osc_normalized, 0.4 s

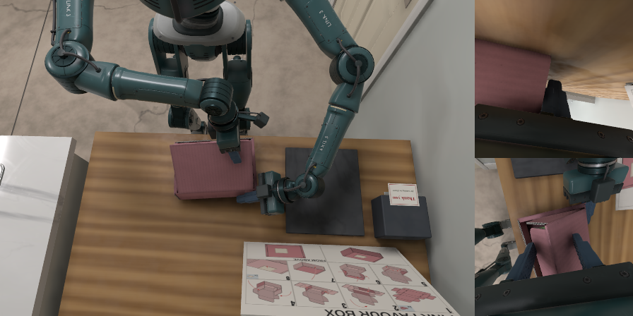R 438 151 158, 15 17 -97, 98 10 17, 61. L 548 169 33, 8 -82 -56, 100 10 1, 0. Base. Camera 724 186 920, -32 -4 -95, -5 100 -3

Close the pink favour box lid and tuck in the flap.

[-0.058, 0.000, -0.140, -0.001, -0.058, -0.001, -0.06, 0.000, 0.000, 0.000, 0.000, 0.000, 0.000, 1.00, 0.000, 0.000, 0.000]
